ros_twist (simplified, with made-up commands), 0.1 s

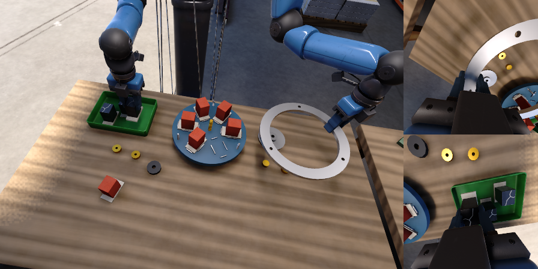R 351 -210 115, 2 -1 -100, -20 -98 1, 35. L 478 436 176, 0 0 -100, 33 -94 0, 29. Base. Camera 838 -37 673, -54 9 -83, 4 100 8

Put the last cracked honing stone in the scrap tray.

right_twist: {linear: {x: -0.004, y: -0.006, z: -0.117}, angular: {x: 0.00, y: 0.00, z: 0.00}}
right_gripper: {position: 0.024}
left_twist: {linear: {x: 0.000, y: 0.000, z: 0.000}, angular: {x: 0.00, y: 0.00, z: 0.00}}
left_gripper: {position: 0.018}
cmd_vel: {linear: {x: 0.000, y: 0.000}, angular: {z: 0.00}}
